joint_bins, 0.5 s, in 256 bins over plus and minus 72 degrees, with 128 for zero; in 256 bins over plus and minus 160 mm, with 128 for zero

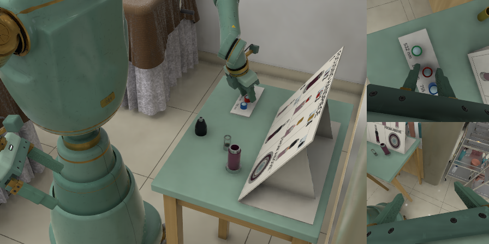R joints 50 118 -60 131 132 -28 137, 373 -397 259, 63 39 -67, 66 -73 20, 110. L joints 70 59 -93 111 81 -100 -23, 429 351 28, 16 32 -94, 92 -40 2, 34. Torso joints 380. Base. Camera 939 -768 922, -44 64 -64, 83 55 -2

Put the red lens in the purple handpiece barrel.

128 128 128 128 128 128 128 255 129 129 128 130 129 127 127 32 128 128 128 128
